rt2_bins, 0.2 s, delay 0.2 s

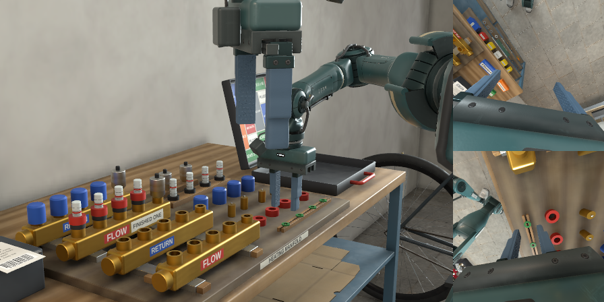R 295 -348 76, 0 -1 -100, 71 -71 1, 34. L 504 230 362, 0 0 -100, 0 100 0, 110. Base. Camera 660 817 480, -20 -95 -24, -98 20 0

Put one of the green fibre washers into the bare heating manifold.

0 128 128 116 128 128 128 176 128 128 128 128 128 128 0 128 128 128
